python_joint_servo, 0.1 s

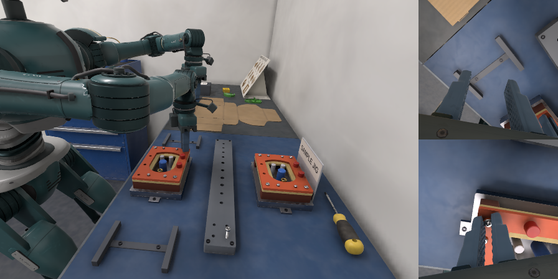R joints 88 3 -93 87 -92 86 -119, 410 73 870, 0 0 -100, 39 -92 0, 9. L joints 102 64 -91 113 -81 97 -93, 407 284 976, 0 0 -100, 60 -80 0, 42. Torso joints 338. Base. Camera 519 -551 1202, -5 90 -43, 100 7 4
right.servo_j([1.529, 0.044, -1.631, 1.513, -1.609, 1.507, -2.070])
right.gripper.move(0.009)
left.servo_j([1.777, 1.115, -1.580, 1.977, -1.416, 1.698, -1.629])
left.gripper.move(0.042)
torso.move(0.338)
base.move(0.000, 0.000, 0.000)

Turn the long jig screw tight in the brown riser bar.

right.servo_j([1.525, 0.045, -1.626, 1.513, -1.613, 1.512, -1.584])
right.gripper.move(0.000)
